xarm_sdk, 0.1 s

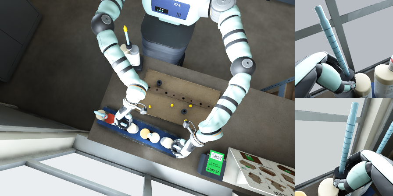R 712 -22 244, 47 33 -82, 58 -81 1, 25, tips 12 21 104, 18 58 105, 3 58 105. L 733 223 244, 4 -47 -88, -100 -8 0, 24, tips 14 -19 105, 18 -56 105, 3 -56 105. Base. Camera 721 90 1061, -20 -7 -98, -31 95 0
right.set_servo_cartesian([711.6, -21.9, 244.2, 179.6, -35.1, 35.8])
right.set_gripper_position(260)
right.move_thumb(12.0, 20.9, 104.1)
right.move_index(17.7, 58.1, 105.2)
right.move_middle(3.5, 58.2, 105.2)
left.set_servo_cartesian([732.8, 223.5, 243.7, 180.0, -27.9, -85.6])
left.set_gripper_position(257)
left.move_thumb(14.1, -19.2, 104.7)
left.move_index(18.0, -56.4, 105.3)
left.move_middle(3.4, -56.0, 105.3)
base.move(0.0, 0.0, 0.0)

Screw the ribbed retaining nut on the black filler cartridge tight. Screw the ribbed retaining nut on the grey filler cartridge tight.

right.set_servo_cartesian([711.0, -21.4, 244.6, 179.6, -35.1, 35.8])
right.set_gripper_position(98)
right.move_thumb(13.7, 33.1, 101.0)
right.move_index(17.3, 48.4, 102.5)
right.move_middle(3.8, 53.8, 103.9)
left.set_servo_cartesian([732.3, 223.9, 243.6, 179.9, -27.9, -85.6])
left.set_gripper_position(94)
left.move_thumb(13.2, -33.7, 101.5)
left.move_index(17.7, -47.4, 103.2)
left.move_middle(3.7, -50.4, 103.5)
